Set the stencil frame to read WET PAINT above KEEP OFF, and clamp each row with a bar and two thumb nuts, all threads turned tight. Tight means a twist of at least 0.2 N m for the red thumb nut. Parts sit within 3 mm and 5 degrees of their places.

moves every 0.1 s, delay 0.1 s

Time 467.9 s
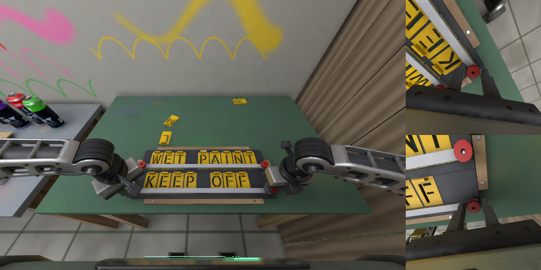C549 R559618289500600500598500518035e623551257 L442618288500600500435500424034e379536267 E500550

R500500500500443501500 L500500500500441500500
R500500500500443500500 L500500500500441500500
R500500500500442500500 L500500500500441500500e500503498
R500500500500442500500 L500500500500441500500
R500500500500443500500 L500500500501441500500
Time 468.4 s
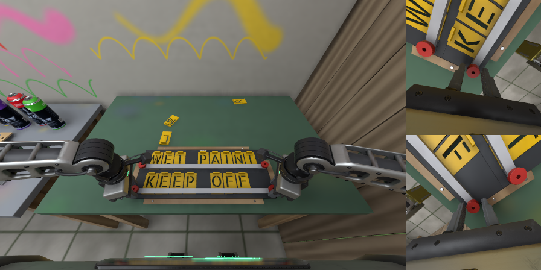C549 R559618288500600500543500590035e623549258 L442618288500600499527499404034e378539265 E500550

R500500500500443500500 L500500500500441500500
R500500500500443500500e501494504 L500500500500441500500e500503498
R500500500500443500500 L500500500500441500500
R500500500500443500500 L500500500500441500500
R500500500500442500500 L500500500500441500500
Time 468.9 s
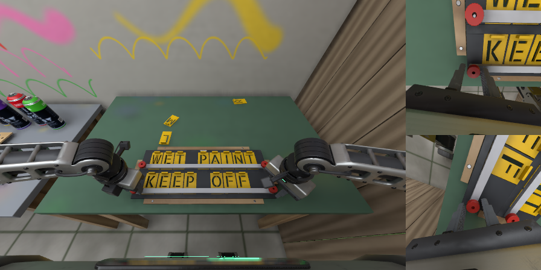C549 R559618288500600500443500582035e623547259 L442618288500600500598500479034e378541263 E500550

R500500500500442500500 L500500500500441500500e500502499
R500500500499443500500 L500500500500441500500
R500500500499443500500 L500500500500441500500
R500500500500443500500 L500501499500441500500
R500500500500447500466 L500500500500445500466
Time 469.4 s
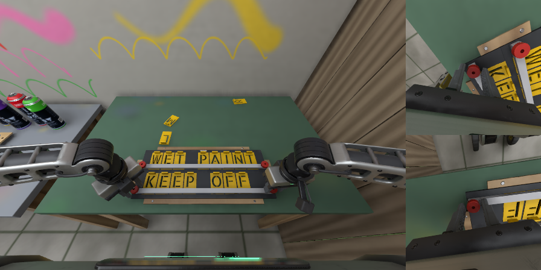C549 R559618288500600500402500481035e623545260 L442618288500600500556500583034e378543262 E500550

R500500500500466500500 L500500500500465500500
R500500500500487500500
hold
R500500500500504500500 L500500500500504500500
R500500500500524500500 L500500500500524500500e500495503
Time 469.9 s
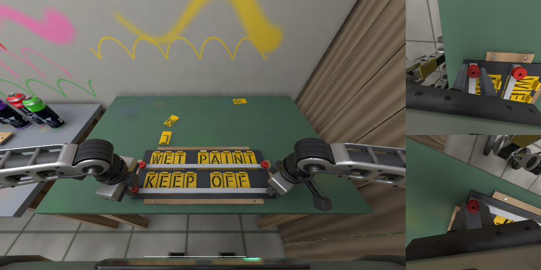C549 R559618288500600500417500443024e623544261 L442618288500600500518500598025e378545261 E500550

R500500500500545500500e500500500 L500500500500546500500
R500500500500556500500 L500500500500558500500
R500500500500557500500 L500500500500560501500
R500500500500558500500 L500500500500560501500
R500500500500558500500 L500500500500560500500e501494504
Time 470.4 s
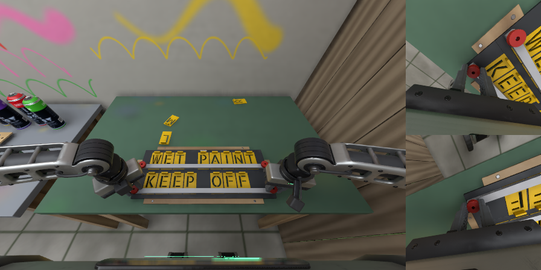C549 R559618288500600500401500515024e623545260 L443618288500600500582500558025e378543263 E500550

R500500500500558500500 L500500500500560500500
R500500500500558500500 L500500500500559500500
R500500500500558500500 L500500500500559500500
R500500500500558500500e498502500 L500500500500560500500
R500500500500558500500 L500500500500560501500
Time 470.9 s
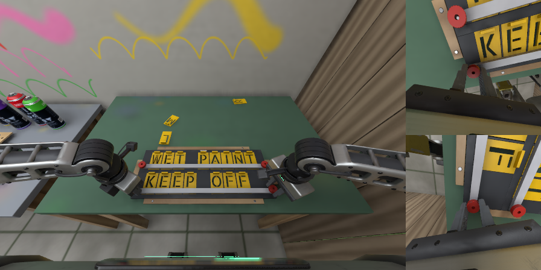C549 R559618288500600500475500597024e623547259 L443618288500600500583500445025e378541264 E500550

R500500500500558500500 L500500500500560501500e501494505
R500500500500558500500 L500500500500560500500
R500500500500558500500 L500500500500560500500
R500500500500558500500 L500500500500559500500
R500500500500558500500 L500500500500559500500e501493504
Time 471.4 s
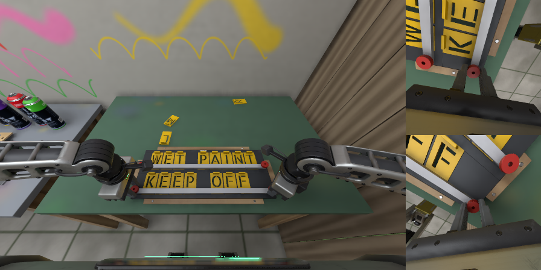C549 R559618288500600500573500569024e623549258 L443618288500600500489500401025e378539265 E500550

R500500501500558500500 L500500500500560500500
R500500501500558500500 L500500500500560500500
R500500501500558500500e500502500 L500500500500560500500
R500500501500558500500 L500500500500560500500e501493504
R500500501500558500500 L500500500500560500500
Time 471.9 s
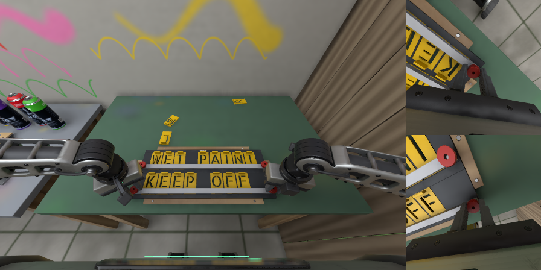C549 R559618288500600500598500481024e623551257 L442618288500600500411500454025e379536267 E500550

R500500500500555500500 L500500500500556500500
R500500500500535500500 L500500500500536500500
R500500500500514500500 L500500500500514500500
hold
hold
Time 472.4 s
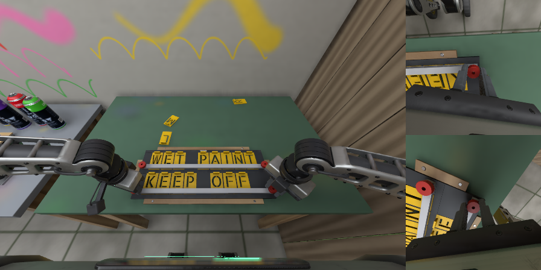C549 R559618288500600500561500420025e622553256 L442618288500600500404500527023e379534268 E500550

R500500500500513500500 L500500500500509500500
R500500500500524500500 L500500500500516500500
R500500500500519500500 L500500500500513500500
R500500500500507500511 L500500500500506500514
hold
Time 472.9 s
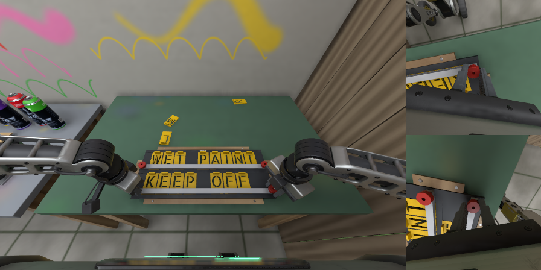C549 R559618288500600500542500409026e622553255 L442618288500600500409500541023e379534269 E500550

hold
hold
R500498500 L500498500
R500491500 L500491500
R501483502500500500508 L499483501500500500508
R504478508 L495479508e497488495
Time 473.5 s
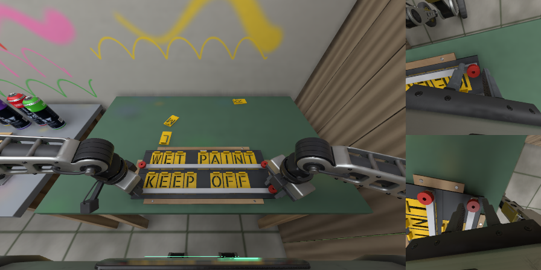C549 R559616288500600500541500409037e623553255 L443617288500600500409501542037e379533268 E500550

R509477516500500500517 L491477517500500501523
R515477528 L485476527
R520477536499500500518 L480476535500500500518
R522475541 L477476541
R524474543500500500500 L476475544
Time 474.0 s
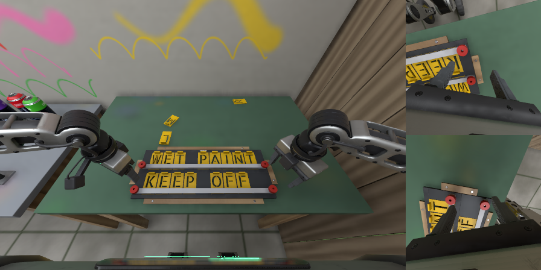C549 R564605297500600500541500409075e623548257 L438605296500600500409500542075e377527264 E500550

R525474544 L475474544
R524474544 L475473544
R523475542 L476475542
R521478539 L478477539e508489513
R517482531 L483482531
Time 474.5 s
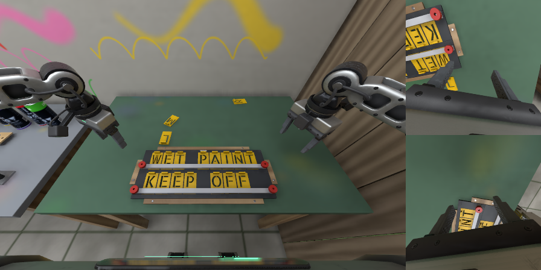C549 R576591320499600499541500409080e621546265 L425592319500600500409500543080e378523267 E500550

R512487522 L488487522
R507493511 L493493511
hold
L500500500
hold
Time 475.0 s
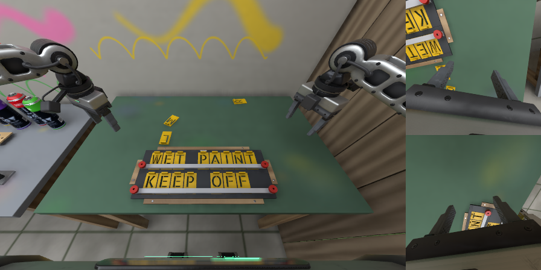C549 R583584332500600499541500409080e618545271 L418584331500600500410500543080e381520270 E500550

hold
hold
hold
hold
hold
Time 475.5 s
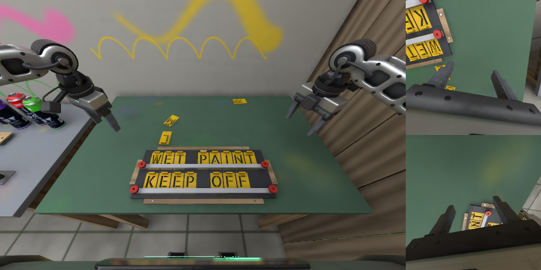C549 R583584332500600500541500409080e618545271 L418584331500600500409500543080e381520270 E500550

hold
hold
hold
hold
hold
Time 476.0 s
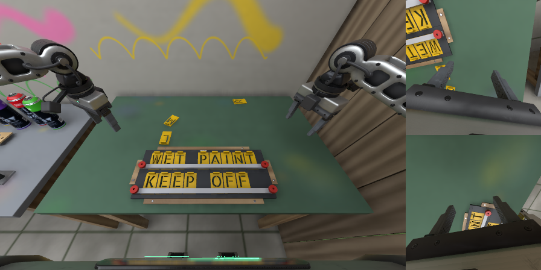C549 R583584332500600500541500409080e618545271 L418584331500600500409500543080e381520270 E500550

done
